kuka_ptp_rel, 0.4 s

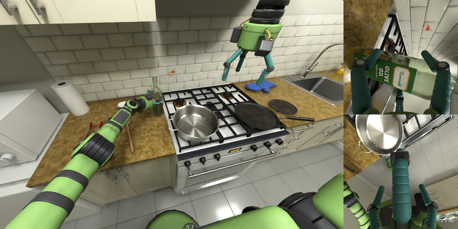R joints -19 136 35 87 133 -98 23, 427 -323 411, 0 0 -100, 0 -100 0, 102. L joints 67 -5 -54 21 105 -23 -123, 770 -64 130, 69 -63 -34, 56 17 81, 94. Torso joints 824. Camera 130 -20 588, 70 -17 -69, -23 -97 0

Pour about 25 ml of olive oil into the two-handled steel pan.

R: PTP_REL {A1 0.35, A2 -0.17, A3 -0.03, A4 0.38, A5 -0.01, A6 -0.04, A7 0.20}
L: PTP_REL {A1 1.19, A2 5.69, A3 -9.90, A4 12.13, A5 -8.59, A6 3.05, A7 18.50}
L: GRIP(85.2)
